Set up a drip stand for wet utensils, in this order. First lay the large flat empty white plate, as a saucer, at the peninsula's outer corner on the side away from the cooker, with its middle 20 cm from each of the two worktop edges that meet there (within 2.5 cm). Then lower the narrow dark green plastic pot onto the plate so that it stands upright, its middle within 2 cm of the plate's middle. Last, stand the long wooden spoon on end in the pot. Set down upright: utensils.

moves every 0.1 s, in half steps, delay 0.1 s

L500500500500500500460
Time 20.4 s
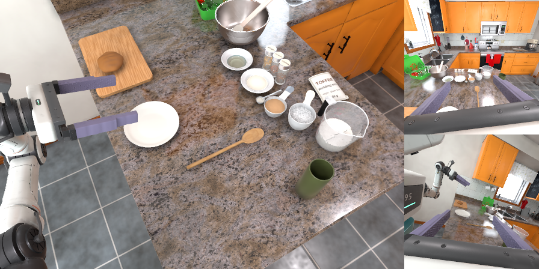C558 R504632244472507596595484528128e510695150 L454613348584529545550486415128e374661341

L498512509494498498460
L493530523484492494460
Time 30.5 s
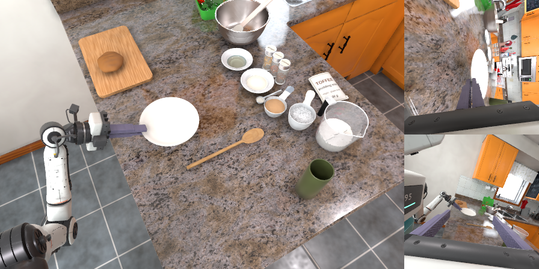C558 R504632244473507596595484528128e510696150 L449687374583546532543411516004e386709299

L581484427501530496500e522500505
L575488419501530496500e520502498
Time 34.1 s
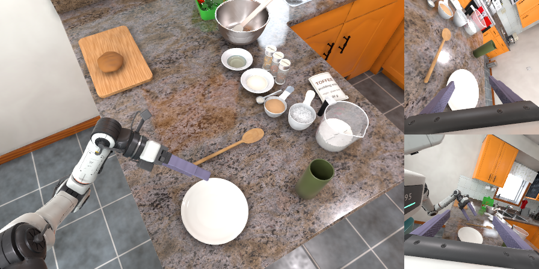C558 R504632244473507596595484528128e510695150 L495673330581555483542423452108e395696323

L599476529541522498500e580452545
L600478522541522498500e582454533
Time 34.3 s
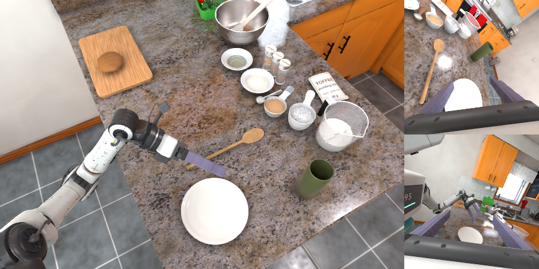C558 R504632244473507596595484528128e510695150 L506671333580558484538431438108e403690330

L602482513539522497500e583456523
L604484508539524497500e585460512
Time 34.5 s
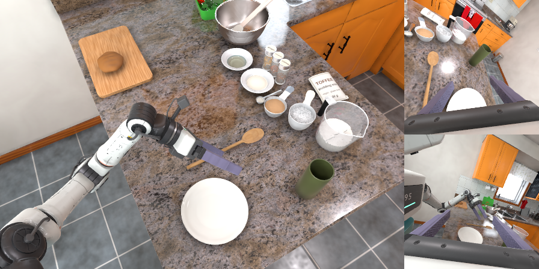C558 R504632244473507596595484528128e510695149 L516668336579560486532441426108e412685334

L606486499541524498500
L606488490541524498500
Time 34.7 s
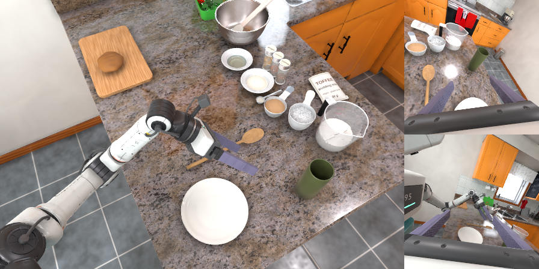C558 R504632244473507596595484528128e510696150 L528667336578562488525453415108e421680336

L605490482539522497500
L605492479538522498500
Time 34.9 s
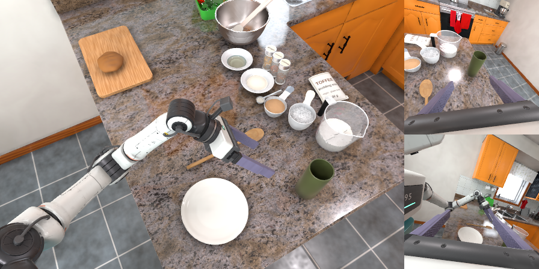C558 R504632244473507596595484528128e510695150 L539665335577563491517466407108e430675336

L602492477538522498500
L596492477537522497500
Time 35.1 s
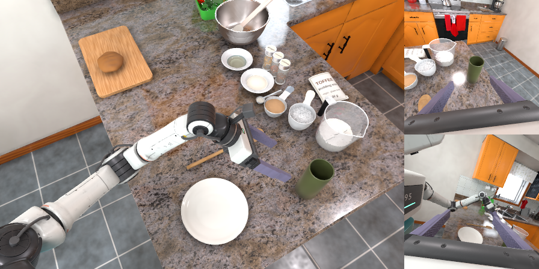C558 R504632244473507596595484528128e510695149 L550664334576565494509479403108e439670335

L577494481530518499500
L557496486521512500500
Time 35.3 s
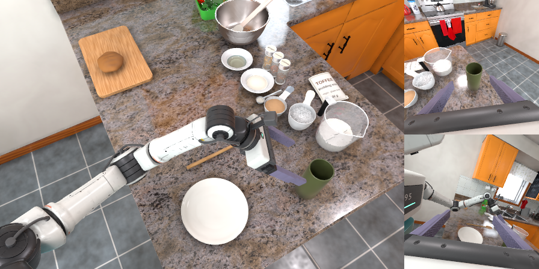C558 R504632244473507596595484528128e510695150 L559664332576565496502492400108e446666332

L533498489513508498500
L514500493
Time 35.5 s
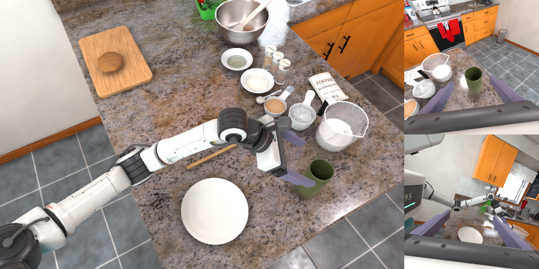C558 R504632244473507596595484528128e510695150 L564663331576565498498499400108e451662330

L504502498
hold
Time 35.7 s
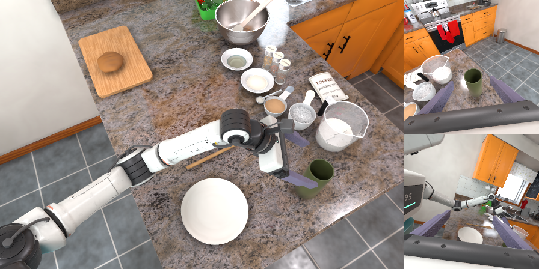C558 R504632244473507596595484528128e510695150 L565663330576565498497500400108e452662329

hold
hold
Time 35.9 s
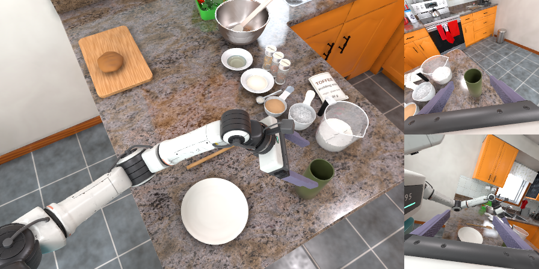C558 R504632244473507596595484528128e510695150 L565663330576565498497500400108e452662329

L511518496
L524540494
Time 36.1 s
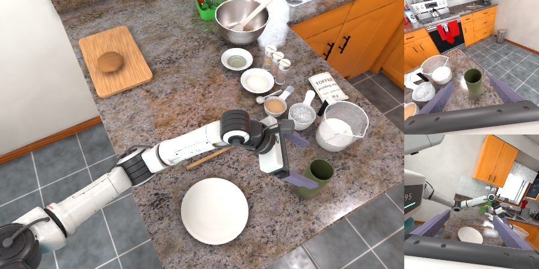C558 R504632244473507596595484528128e510695150 L565663330576564498497500400108e452662329

L538562493e512524476
L545574494501502498500e518526470
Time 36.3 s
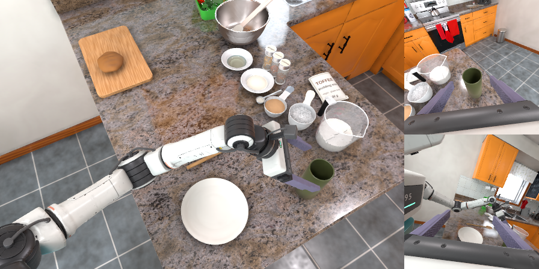C558 R504632244473507596595484528128e510695150 L569669330576565498497499400108e453663328

L546572495
L542562497
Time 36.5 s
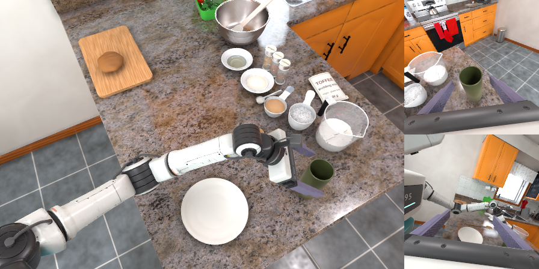C558 R504632244473507596595484528128e510695150 L574678329576565497496500400108e455666325

L534544497
L525528498
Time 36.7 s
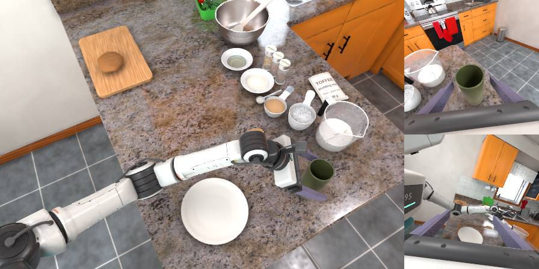C558 R504632244473507596595484528128e510695149 L578684329576565497496500400108e457667322

L513512500
hold
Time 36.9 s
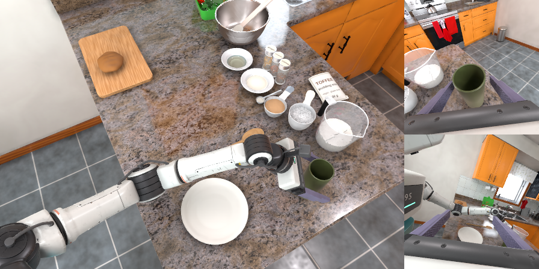C558 R504632244473507596595484528128e510695149 L581686328576564497496500400108e458667320

hold
L500500500500500500460
L500500500500500500460
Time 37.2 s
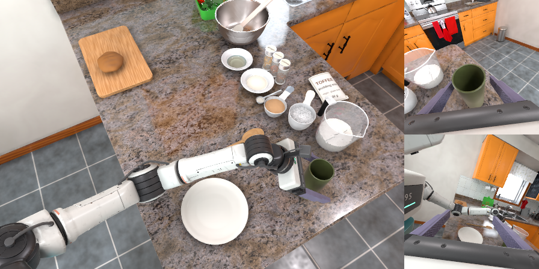C558 R504632244473507596595484528128e510695149 L581686328577564497496500400108e459667320

L500500500500500500460
L500500500500500500460
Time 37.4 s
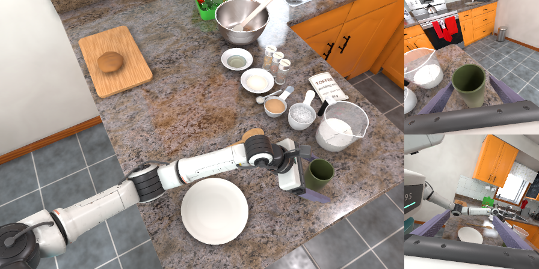C558 R504632244473507596595484528128e510695149 L581686328577564497496500400096e459667320

L500500500500500500477
hold
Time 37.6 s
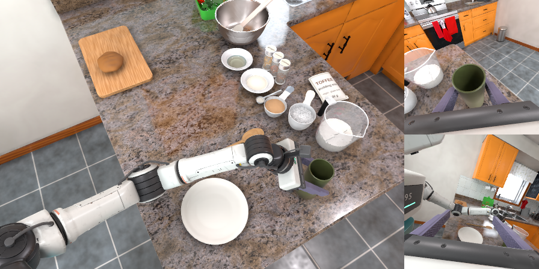C558 R504632244472507596595484528128e510695149 L581686328577564497496500400067e459667320

L500496500
L497478500
